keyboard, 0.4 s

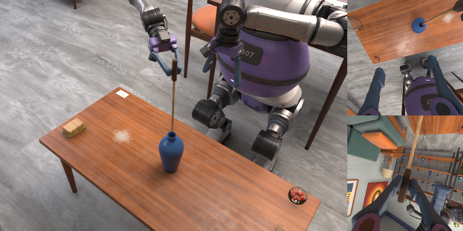R 16 591 836, 35 35 -87, 93 0 37, 15. L 168 596 820, 0 100 0, -79 0 62, 100. Camera 1080, 2 69 73, 100 -3 0

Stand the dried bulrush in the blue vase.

R> f25 x2 L> d46 f43 s18
